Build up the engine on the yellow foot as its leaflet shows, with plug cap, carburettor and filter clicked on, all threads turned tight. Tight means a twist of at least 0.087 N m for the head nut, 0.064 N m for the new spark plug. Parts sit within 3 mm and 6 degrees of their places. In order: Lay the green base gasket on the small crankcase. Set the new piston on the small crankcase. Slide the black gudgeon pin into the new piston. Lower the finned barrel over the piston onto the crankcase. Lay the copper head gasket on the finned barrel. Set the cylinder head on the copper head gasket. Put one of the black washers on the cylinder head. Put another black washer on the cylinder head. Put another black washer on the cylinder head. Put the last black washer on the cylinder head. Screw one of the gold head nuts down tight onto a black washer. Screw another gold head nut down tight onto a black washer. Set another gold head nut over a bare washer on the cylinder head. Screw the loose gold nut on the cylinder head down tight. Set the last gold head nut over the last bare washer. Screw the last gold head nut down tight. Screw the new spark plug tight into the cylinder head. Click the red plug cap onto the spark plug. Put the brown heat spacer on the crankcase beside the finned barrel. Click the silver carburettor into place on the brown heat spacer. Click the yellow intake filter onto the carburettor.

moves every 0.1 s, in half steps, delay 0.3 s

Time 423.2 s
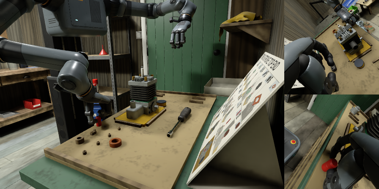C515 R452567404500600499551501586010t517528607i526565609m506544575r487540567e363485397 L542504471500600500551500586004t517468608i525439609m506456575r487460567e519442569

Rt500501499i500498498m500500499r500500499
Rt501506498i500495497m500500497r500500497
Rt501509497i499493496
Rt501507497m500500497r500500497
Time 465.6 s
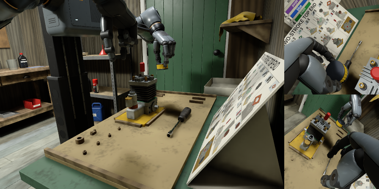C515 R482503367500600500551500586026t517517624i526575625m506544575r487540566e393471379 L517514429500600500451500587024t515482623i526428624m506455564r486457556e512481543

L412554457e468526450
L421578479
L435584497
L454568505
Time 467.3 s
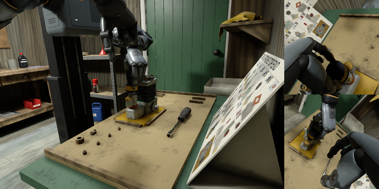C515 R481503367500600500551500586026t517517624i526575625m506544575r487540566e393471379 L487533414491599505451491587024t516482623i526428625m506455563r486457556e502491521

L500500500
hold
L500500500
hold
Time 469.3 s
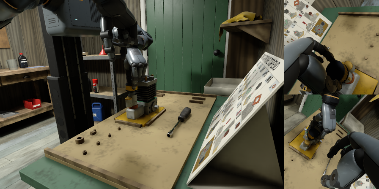C515 R481503367500600500551500586026t517517624i526575625m506544575r487540566e393471379 L487533414491599509451488586024t516482623i526428625m506455563r486457556e502490520

L499510502
L499510502
L499508502
hold
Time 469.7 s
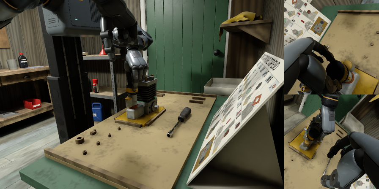C515 R481503367500600500551500586026t517517624i526575625m506544575r487540566e393471379 L487535414491599509451487586024t516482623i526428625m506455563r486457556e501491519

hold
L499504502
L499508502
L499512502
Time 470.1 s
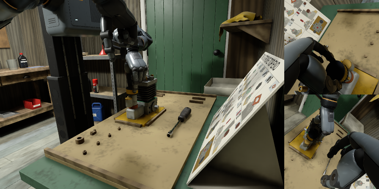C515 R481503367500600500551500586026t517517624i526575625m506544575r487540566e393471379 L487536414491599509451487586024t516482623i526428625m506455563r486457556e501491519

L499516502
L499520502
L499524502
L499526502
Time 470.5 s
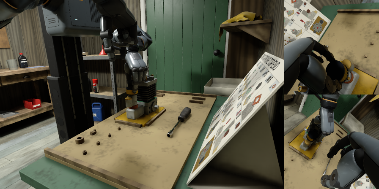C515 R481503367500600500551500586026t517517624i526575625m506544575r487540566e393471379 L487536414491599509451488586024t516482623i526428624m506455563r486457556e501491520

L499526506t505464488
hold
hold
hold
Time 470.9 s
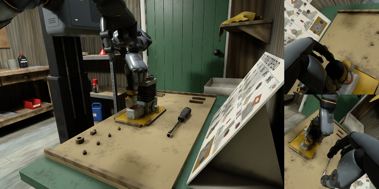C515 R481503367500600499551500586026t517517624i526575625m506544575r487540566e393471379 L487537413492599507451489587021t515480623i526429624m506455563r486457556e500492520

L500528504
L500532504
hold
hold
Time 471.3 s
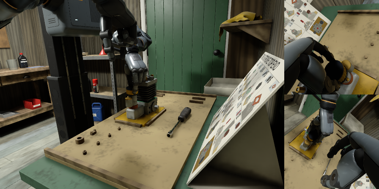C515 R481503367500600499551500586026t517517624i526575625m506544575r487540566e393471379 L487537413492599507451490587021t513480623i526429624m506455563r486457556e500492520

hold
L502532505
L502534505
L501534507
hold
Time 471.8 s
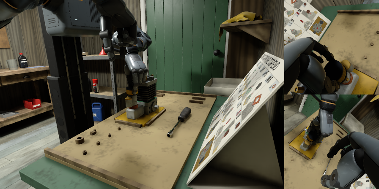C515 R481503367500600499551500586026t517517624i526575625m506544575r487540566e393471379 L487538413492599507451490587021t512480623i526430624m506455563r486457556e500492520

L502532505
hold
L502532505
L502534505
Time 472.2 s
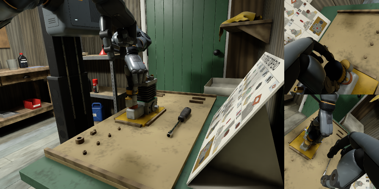C515 R481503367500600499551500586026t517517624i526575625m506544575r487540566e393471379 L487539413492599507451490587021t512480622i526430623m506455563r486457556e500492520

L502538505
hold
hold
L502528505
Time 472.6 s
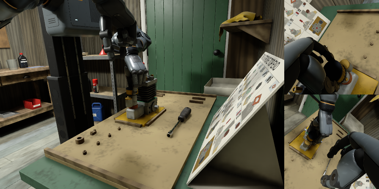C515 R481503367500600499551500586026t517517624i526575625m506544575r487540566e393471379 L487539413492599506451490587021t511481622i526431623m506455563r486457556e500492520

L502522505
L502514505
L502508505
L502502505
L502498505
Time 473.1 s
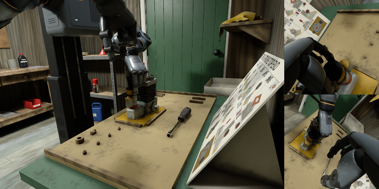C515 R481503367500600500551500586026t517517624i526575625m506544575r487540566e393471379 L487539413492599507451490587021t511481622i526431623m506455563r486457556e500492520

hold
hold
Lt506472493i498526491
Lt502490499i499509498
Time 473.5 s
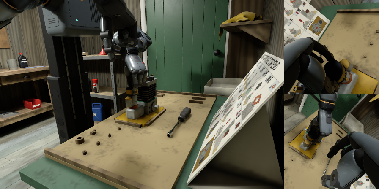C515 R481503367500600500551500586026t517517624i526575625m506544575r487540566e393471379 L487539413492599507451490587021t511480623i526429624m506455563r486457556e500492520

Lt500501500i500500501
Lt500501500i500499500
Lt500502500i500499500
Lt500502500i500499500
Lt501507500i500496500m500500502r500501502
Lt504506500i501493500m500500506r500501505
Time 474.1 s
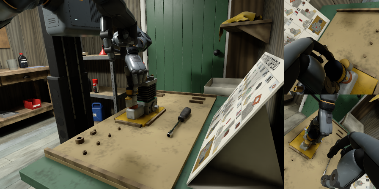C515 R481503367500600500551500586026t517517624i526575625m506544575r487540566e393471379 L487539414491599509451488587025t511483623i526426624m506455563r486457556e500492520

Li501492500m500501508r500501505
Lt503501501i500496501m500501507r500501505
L500498500t502500501i500501501m500500505r500501505
L500492500i500502500m500500503r500501505
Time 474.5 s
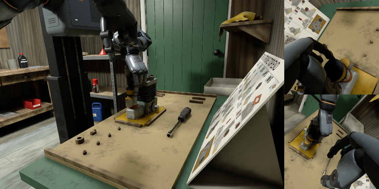C515 R482503367500600500551500586026t517517624i526575625m506544575r487540566e393471379 L487539414491599510451487586034t513488623i527420624m506456567r487458559e500492520

L498484499t501503500i500498500m500500502
L497464497t501508500i501492500e510488492
L496442494t501507500e516482485
L495420491
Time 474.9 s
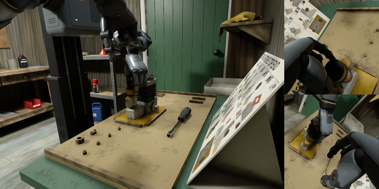C515 R482503367500600500551500586026t517517624i526575625m506544575r487540566e394471379 L487538414491599509451487586035t516489624i527419625m506456574r487459566e500492520

L492406488
L491404487
L491410487
L494430489
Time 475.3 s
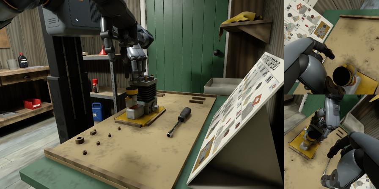C515 R482503367500600500551500586026t517517624i526575625m506544575r487540566e393471379 L486524413491599509451488586046t517496624i527411625m506457574r487459566e503489517

L496454494
L499478497
hold
hold
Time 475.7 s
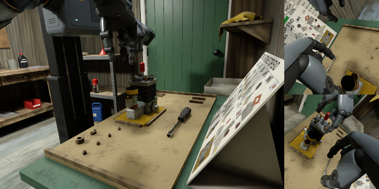C515 R481503367500600500551500586026t517517624i526575625m506544575r487540566e393471379 L484507410491599509451487586046t517497624i527411625m506457574r487459566e504484510

hold
hold
hold
hold
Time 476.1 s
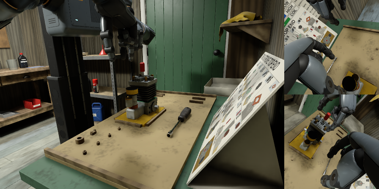C515 R481503367500600500551500586026t517517624i526575625m506544575r487540566e393471379 L484505410491599510451487586046t517497624i527411625m506457574r487459566e504483509

hold
hold
hold
hold
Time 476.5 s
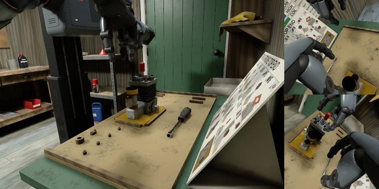C515 R481503367500600500551500586026t517517624i526575625m506544575r487540566e393471379 L484505410491599510451487586046t517497624i527411625m506457574r487459566e504483509

hold
hold
hold
hold
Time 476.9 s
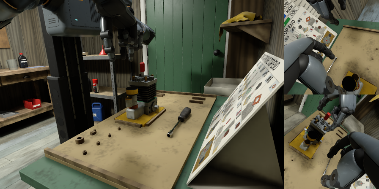C515 R481503367500600500551500586026t517517624i526575625m506544575r487540566e393471379 L484505410491599510451487586046t517497624i527411625m506457574r487459566e504483509

done
